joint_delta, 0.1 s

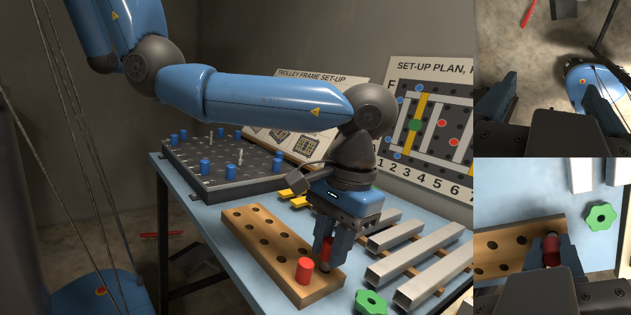R joints 53 18 74 0 -91 -50, 364 -587 62, 0 -1 -100, -5 -100 0, 24. L joints 35 13 94 0 -107 -35, 433 464 132, 0 0 -100, 0 -100 0, 94. Torso joints 832. Base. Camera 35 -772 331, 54 77 -34, 83 -55 9

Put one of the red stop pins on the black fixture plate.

R469484581500433530489 L501501498500501499500 B500500500
